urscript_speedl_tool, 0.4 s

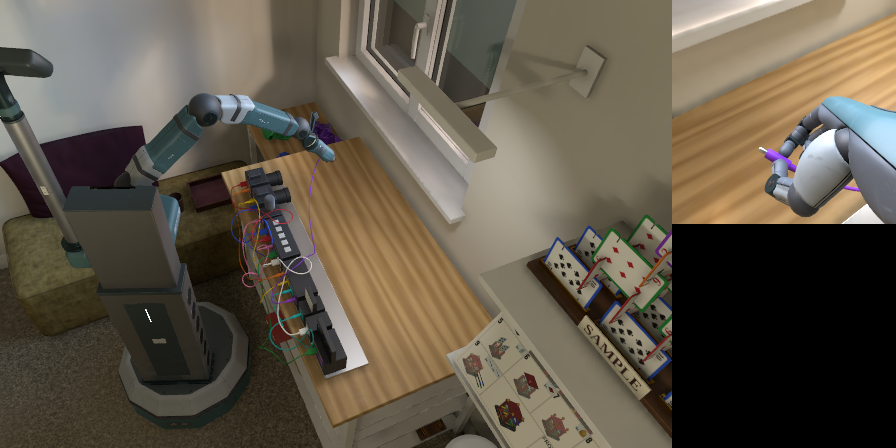R 4 1351 1544, -5 77 64, 80 42 -44, 1, tips 18 34 107, 19 55 108, 7 46 62. Base. Camera 2351, 3 75 66, 100 -4 0

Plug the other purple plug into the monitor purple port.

speedl(in_tool([0.000, 0.000, 0.000, 0.00, 0.00, 0.00]), a=5)
rq_move(255)
set_thumb([0.000, 0.000, 0.000])
set_index([0.000, 0.000, 0.000])
set_middle([0.000, 0.000, 0.000])
set_base([-0.022, 0.000, 0.012])
